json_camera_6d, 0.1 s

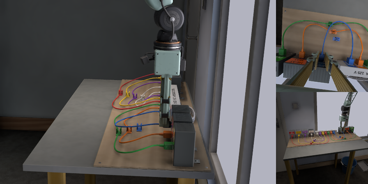R 90 89 1378, -2 96 27, 4 -27 96, 25. Base. Camera 1330, 3 -96 -27
{"arm": {"position": [0.090, 0.089, 1.378], "rotation": [-0.999, -0.033, 0.033, 0.041, -0.266, 0.963], "gripper": 0.025}, "base": [0.000, 0.000, 0.000]}

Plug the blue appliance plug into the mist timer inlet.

{"arm": {"position": [0.088, 0.089, 1.378], "rotation": [-0.998, -0.047, 0.030, 0.042, -0.268, 0.963], "gripper": 0.036}, "base": [0.000, 0.000, 0.000]}
